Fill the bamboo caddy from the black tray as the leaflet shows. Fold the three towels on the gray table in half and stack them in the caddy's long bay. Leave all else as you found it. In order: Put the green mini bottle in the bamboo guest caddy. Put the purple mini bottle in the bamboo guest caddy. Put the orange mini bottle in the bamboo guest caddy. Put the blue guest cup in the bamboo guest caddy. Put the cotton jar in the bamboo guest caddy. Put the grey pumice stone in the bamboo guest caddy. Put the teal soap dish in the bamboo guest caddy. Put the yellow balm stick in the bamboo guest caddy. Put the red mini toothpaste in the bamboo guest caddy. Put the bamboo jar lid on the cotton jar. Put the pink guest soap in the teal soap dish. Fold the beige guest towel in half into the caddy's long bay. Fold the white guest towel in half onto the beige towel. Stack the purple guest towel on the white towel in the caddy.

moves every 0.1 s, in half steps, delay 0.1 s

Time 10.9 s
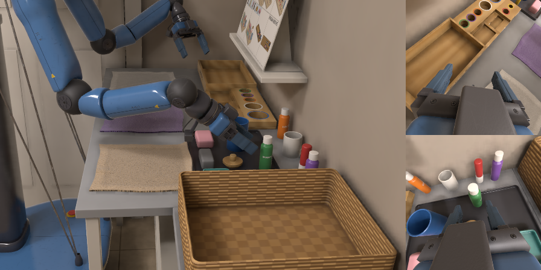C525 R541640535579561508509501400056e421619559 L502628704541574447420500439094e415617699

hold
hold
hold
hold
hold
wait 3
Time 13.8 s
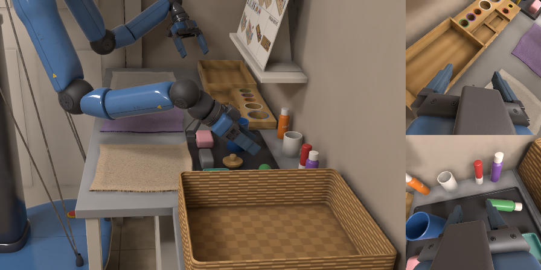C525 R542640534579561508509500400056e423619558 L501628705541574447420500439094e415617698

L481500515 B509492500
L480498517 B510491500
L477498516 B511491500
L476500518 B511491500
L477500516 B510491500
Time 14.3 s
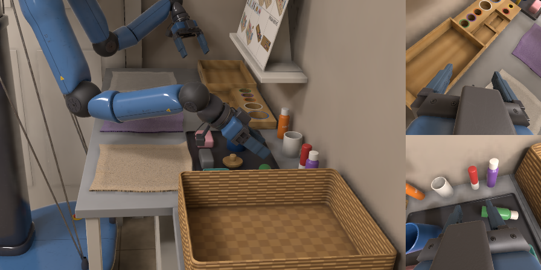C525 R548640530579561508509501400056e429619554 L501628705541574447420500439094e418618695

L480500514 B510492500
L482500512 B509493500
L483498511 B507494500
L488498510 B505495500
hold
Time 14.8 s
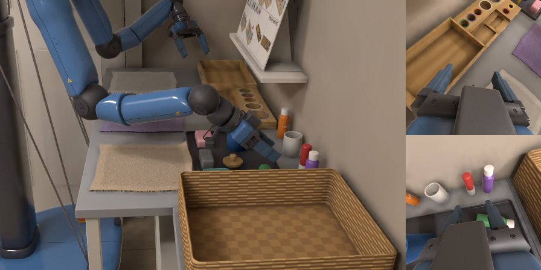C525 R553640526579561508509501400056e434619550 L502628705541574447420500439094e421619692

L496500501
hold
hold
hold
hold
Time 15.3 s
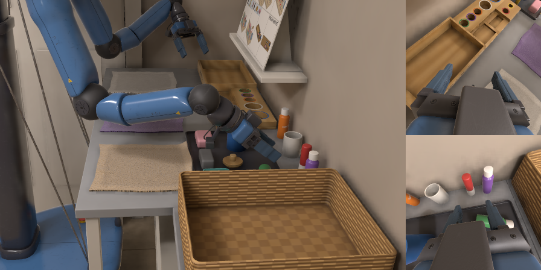C525 R553640526579561508509500400056e434619550 L501628705541574447420500439094e420619692

hold
hold
hold
R497498497508512506500
R495496491514522514500
R495494491517524514500
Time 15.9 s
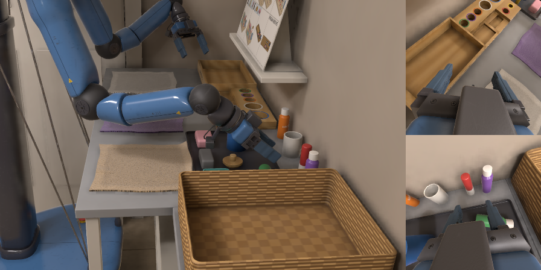C525 R553640526578563506505503400056e434619550 L501628705541574447420500439094e421619692

R495494491517526514500
R495494491516526516500
R494496492516526516500
R494496492517526514500
R494496492518524516500
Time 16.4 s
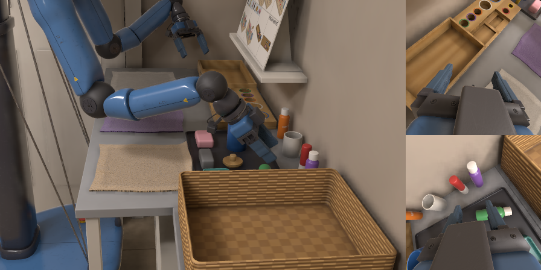C525 R551639523567574498477519405056e440617549 L501628705541574447420500439094e421619692

R494496492518524516500
R495494491516526516500
R494496492516526516500
R492496494517524514500
R492496494518524516500
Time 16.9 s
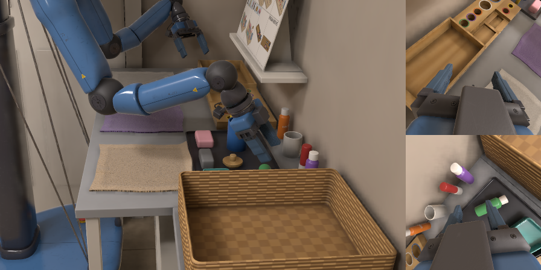C525 R550638521555584497451529418056e446613548 L501628705541574447420500439094e421619692

R494494492516526516497
R494494492516526516500
R493496495517524514500
R493500495518524516500
R495504494518526516500
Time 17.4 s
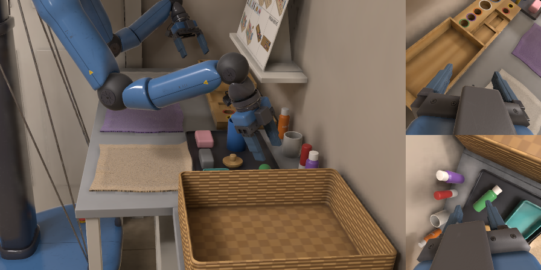C525 R548637519541591499429532437053e453608545 L501628705541574447420500439094e421619692

R496506493517526514500
R495508494516526516500
R493508495516524516500
R495506494517524514500
R495506494517526514500
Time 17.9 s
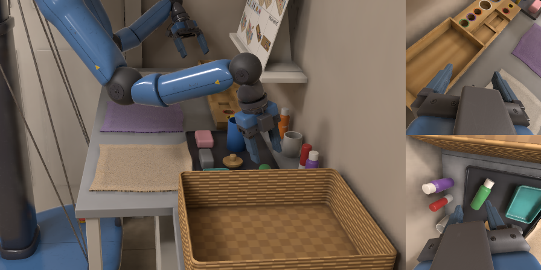C525 R546639518528596506412528462053e459603541 L501628705541574447420500439094e421619692

R495504494517526514500
R495506494517524514500
R496506495518524516500
R496506495517526517500
R496504495516526516500
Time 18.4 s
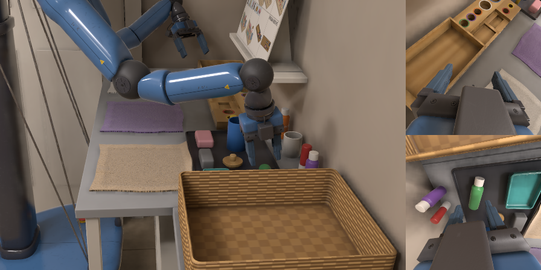C525 R545641516516597517402518489053e464596536 L501628705541574447420500439094e421619692

R496504495517526514500
R496504495517524514500
R496506495517524514500
R496504495516524513500
R497502497509516508500
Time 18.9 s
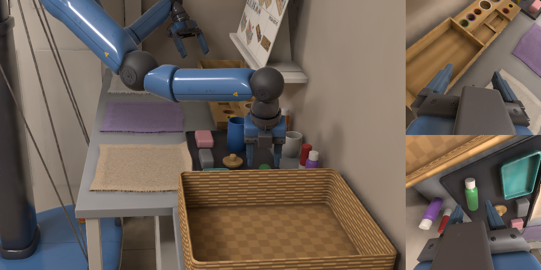C525 R544642515508595530401503515053e468589531 L501628705541574447420500439094e421619692

R500500500503504503500
hold
hold
R500514500
R500528497500500500497
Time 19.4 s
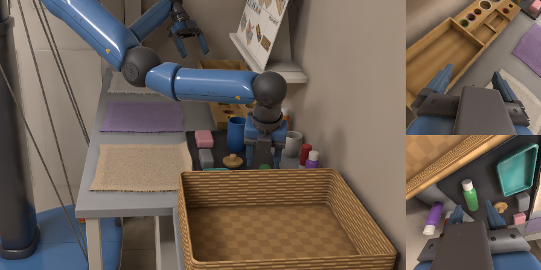C525 R544643515506595532402500519053e469588531 L501628705541574447420500439094e421619692

R502534496
R503534497
R503532497
R503528497
R500518497
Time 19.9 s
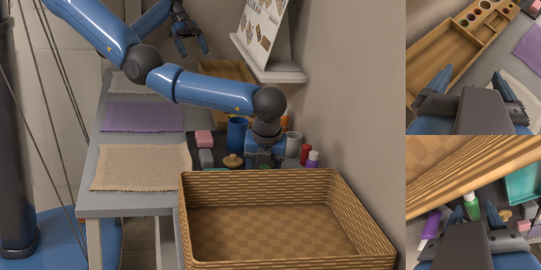C525 R545652514506595532402500519053e470585530 L501628705541574447420500439094e421619692

hold
hold
R500498500500500500495
hold
hold
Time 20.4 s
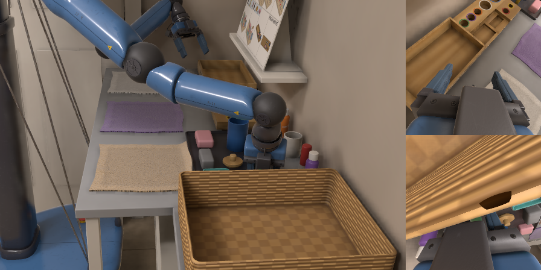C525 R545654514506595532402500519048e471585529 L501628705541574447420500439094e421619692

R500500500500500500495
hold
R498498501500500500495
hold
R500500500500500500495
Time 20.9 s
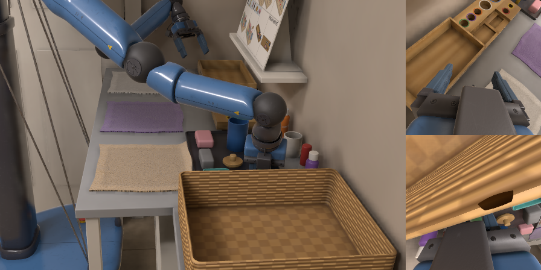C525 R545654514506595532402500519038e470585530 L501628705541574447420500439094e421619692

R500500500
R500500500500500500495
hold
hold
hold
R500500500500500500495
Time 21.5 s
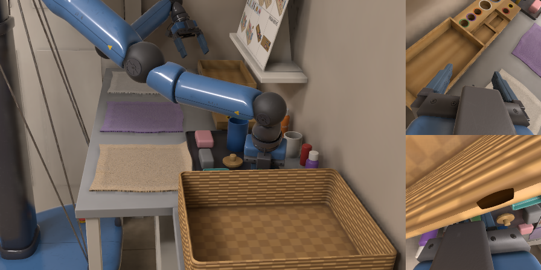C525 R545654514506595532402500519030e471585529 L501628705541574447420500439094e421619692

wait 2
R498478504
R496456508499498498500
R489442515493492495500
R481436521490486490500
R475448523486482486500
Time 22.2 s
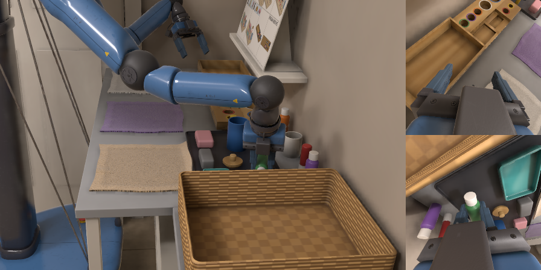C525 R543642517509596528401505514030e465593534 L501628705541574447420500439094e421619692

R474466522482478484500
R475474520482476484500
R475474520482476484500
R475474520480476482500
R477474522480478482500
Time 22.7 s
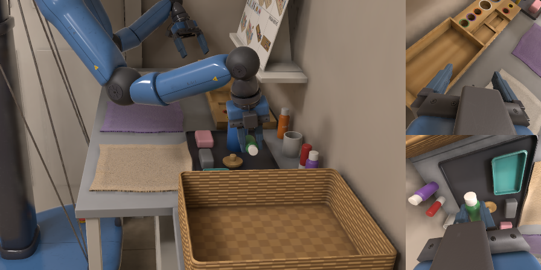C525 R536634523520597513403522489030e455606542 L501628705541574447420500439094e421619692

R477472522482478484500
R475472520482476484500
R477472522480476482500
R477472522480478482500
R479474525480478482500
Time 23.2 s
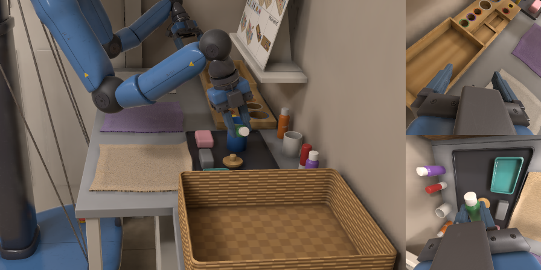C525 R529626529535594501413533464030e445614549 L501628705541574447420500439094e421619692

R480478529480476482500
R486484537480476482500
R491490546480478482500
R492494550480478482500
R494494552480476482500
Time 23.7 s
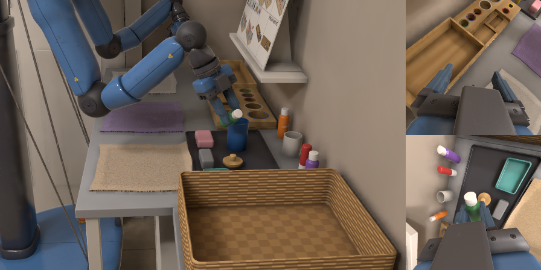C525 R526622540551586493430537439030e433620556 L501628705541574447420500439094e421619692

R495494553480476482500
R495494553483478483500
R492492553483478483500
R492492553480476482500
R493494555480476482500
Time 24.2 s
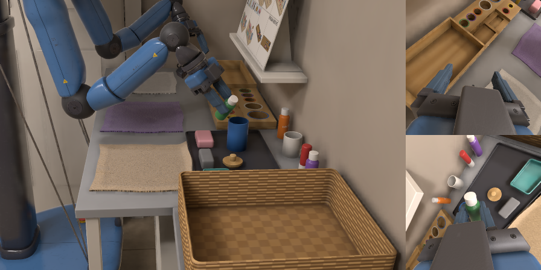C525 R524620555566574492452534419030e420624562 L501628705541574447420500439094e421619692

R493494555482476481500
R493492555482476481500
R493492555480478482500
R493494555480478482500
R492494556480476482500
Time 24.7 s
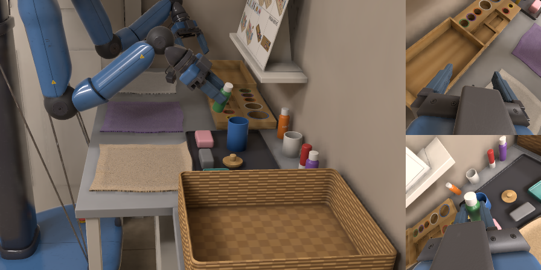C525 R522619570579561495476523406030e408625563 L501628705541574447420500439094e421619692

R491494562482476481500
R493496568482476481500
R496502581486480486500
R498508595491484489500
R500510601492486491500
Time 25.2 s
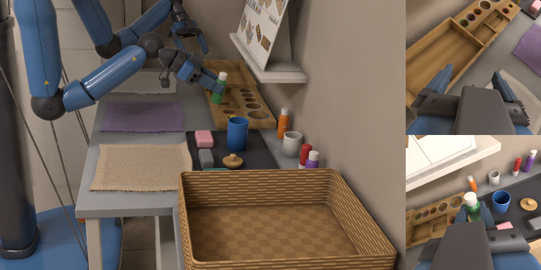C525 R521619591588548503498510401030e402626563 L501628705541574447420500439094e421619692

R501512602494486492500
R500512601494486492500
R500512601495486491500
R500512601495486491500
R500512601494488492500
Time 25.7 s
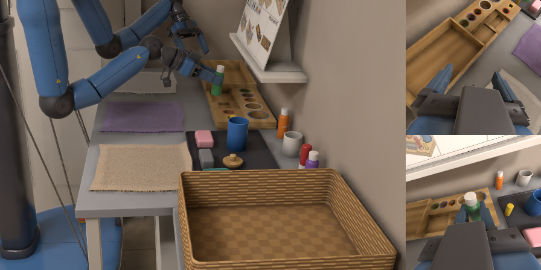C525 R521622619591541512512504401030e408625567 L501628705541574447420500439094e421619692

R506514599495488494500
R513516598496488493500
R526520595498490494500
R535522590501490494500
R541524588502492496500
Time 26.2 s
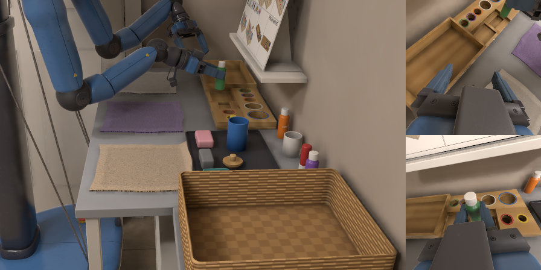C525 R526627646592535520521499402030e418623579 L501628705541574447420500439094e421619692

R543526587502492496500
R550524580500492497500
R556524568502494499500
R539514541
R515504511
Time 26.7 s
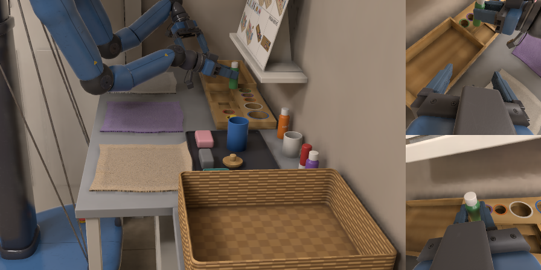C525 R539634666591532525527500404030e430616593 L501628705541574447420500439094e420619692

hold
hold
hold
R502500499
hold
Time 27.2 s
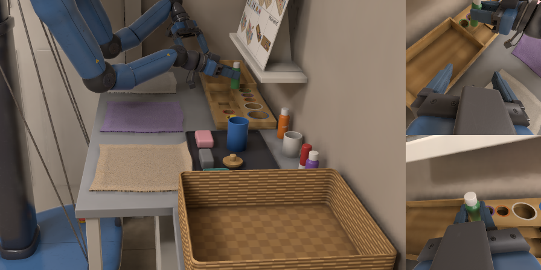C525 R539634666591533525527500404030e431616593 L501628705541574447420500439094e420619692

R502500499
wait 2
R500498500
hold
R512502505
R537506516
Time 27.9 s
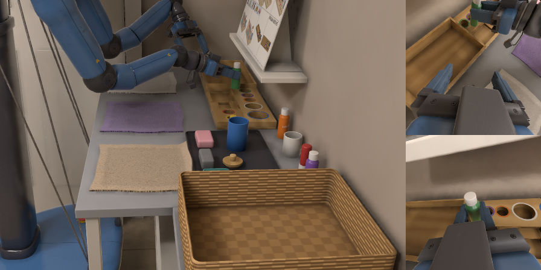C525 R539634666591533525526500404030e432615594 L501628705541574447420500439094e421619692

R549508522
R539508519500500500500
R523506512
hold
R502498499
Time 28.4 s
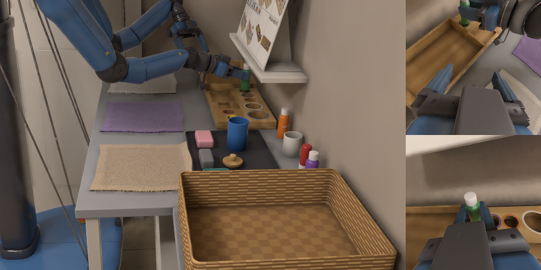C525 R549636671591532525526500404030e439609600 L501628705541574447420500439094e421619692

hold
hold
hold
R498500501
R496498501
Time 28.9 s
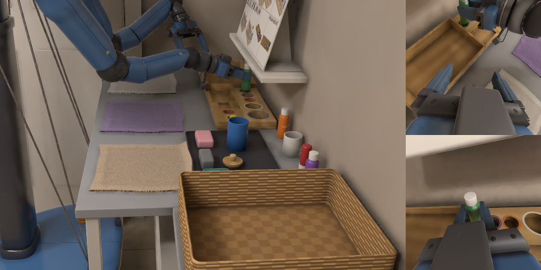C525 R549636670591532525526500404030e439609600 L501628705541574447420500439094e421619692

hold
hold
hold
R498504501
R498508501500500497500
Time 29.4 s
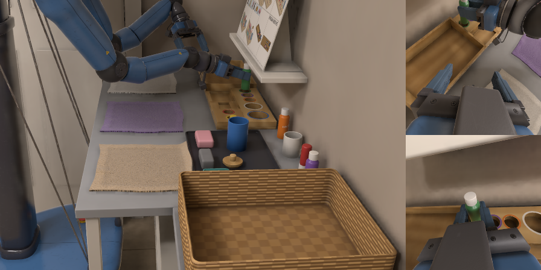C525 R549636671591532525526500404030e439609600 L501628705541574447420500439094e421619692

R497512500
R499512498
R500512500
R500512500
R500512500
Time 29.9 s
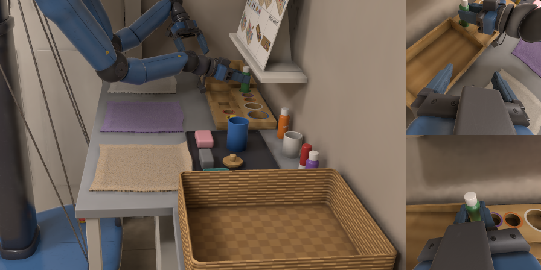C525 R548639671592531525526500404030e439609600 L501628705541574447420500439094e421619692

R500510500
R500506500
hold
hold
hold
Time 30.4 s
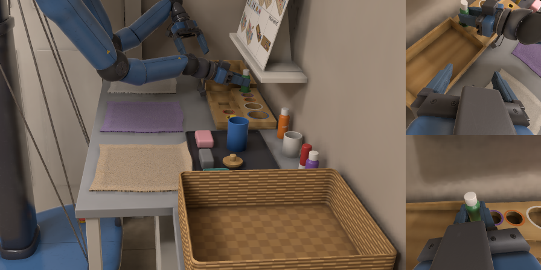C525 R548641671592531525526500404030e439609600 L501628705541574447420500439094e421619692

R499498498500500500516
hold
hold
hold
hold
R500500500
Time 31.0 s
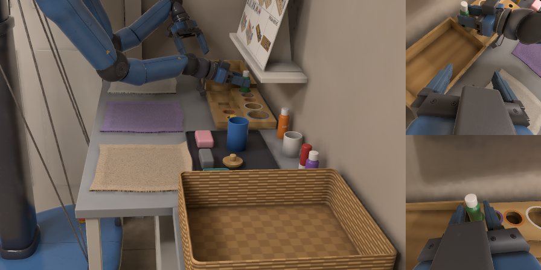C525 R548641671592531525526500404046e439609600 L501628705541574447420500439094e421619692

hold
hold
hold
hold
R481492495499502506500
R460484486498504510503
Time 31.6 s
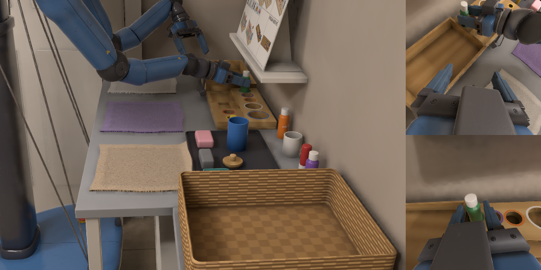C525 R547641670591533524526500403046e438610599 L501628705541574447420500439094e421619692

R440476471497506513500
R430468456498508517500
R439470436497510518500
R452472420496512517500
R460474411496512517500
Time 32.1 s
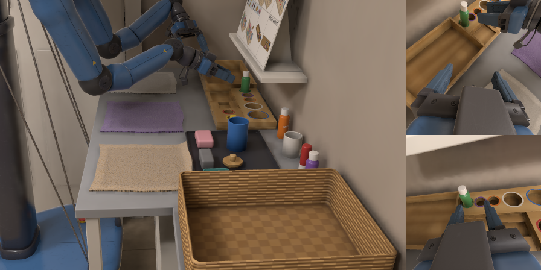C525 R531633656587547516518500402049e426619589 L501628705541574447420500439094e421619692

R465476410498512517500
R468478407499512514500
R474480405497510513500
R487486402496508508500
R500494399498504504500
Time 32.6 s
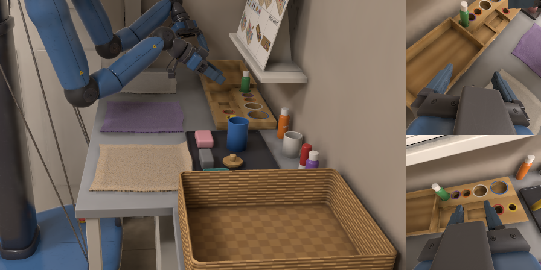C525 R523627631581558508510500400049e419623577 L501628705541574447420500439094e421619692

R505498400500502503500
R507496401
R505496402
R505498402498502501500
R505498402
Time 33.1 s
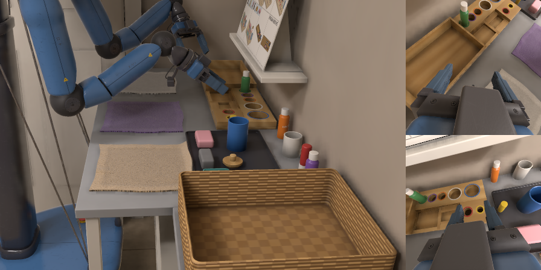C525 R524627603580559508509500400049e412625567 L501628705541574447420500439094e421619692

R505496402500500503500
R505496402
R505496402
R504498404498502501500
R505498402500502503500
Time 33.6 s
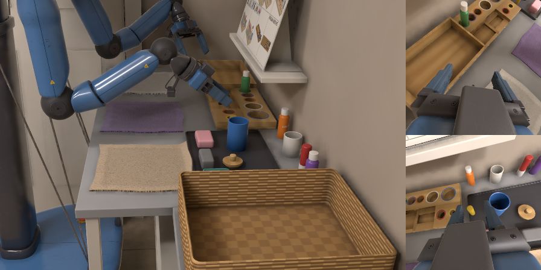C525 R526626576579561508509500400049e408625563 L501628705541574447420500439094e421619692

R512500405
R519504407498500501500
R526510406
R530512408
R532512409
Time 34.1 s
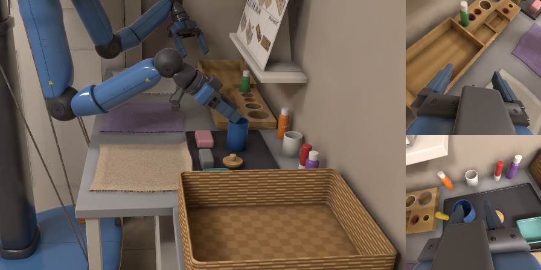C525 R532628550578562508510500400049e414625560 L501628705541574447420500439094e421619692

R532512409
R532512409
R533512408
R537514413
R545518422
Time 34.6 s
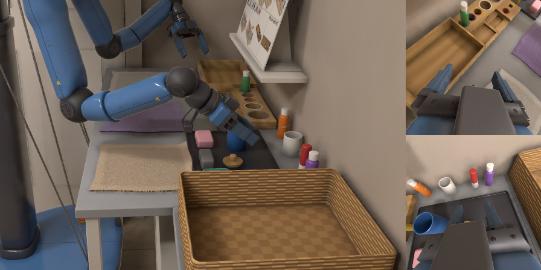C525 R541632525578562508510500400049e426622552 L501628705541574447420500439094e421619692

R562526444
R574532465
R571532483
R560526492
R543520496
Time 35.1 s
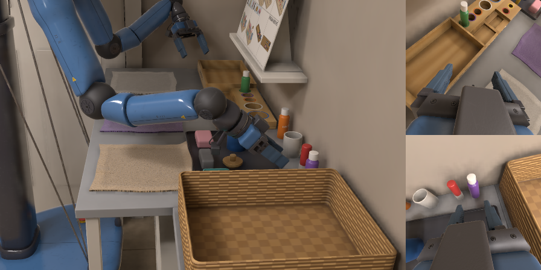C525 R559640515578562508509500400049e442615544 L501628705541574447420500439094e421619692

R527512498
R513506500
hold
hold
R537512504500500500497
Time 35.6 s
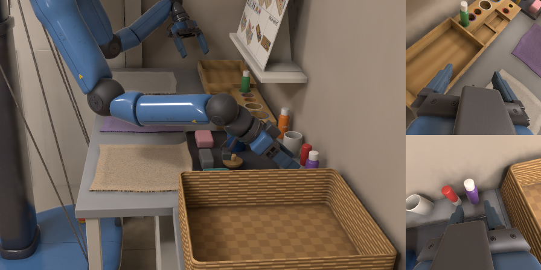C525 R563641515578562507509500400049e445613543 L501628705541574447420500439094e421619692

R566522505
R558518504
R534510503500502500500
R523502502
R518500503
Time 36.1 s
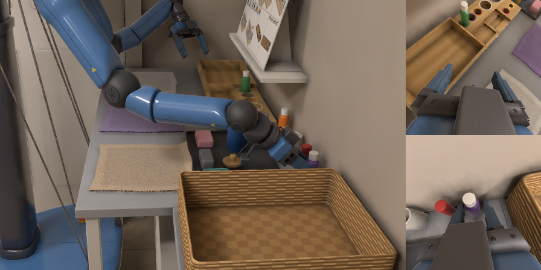C525 R576646515578562507509500400046e456605541 L502628705541574447420500439094e421619692

R511500501
hold
hold
hold
R498498501500500500495
hold
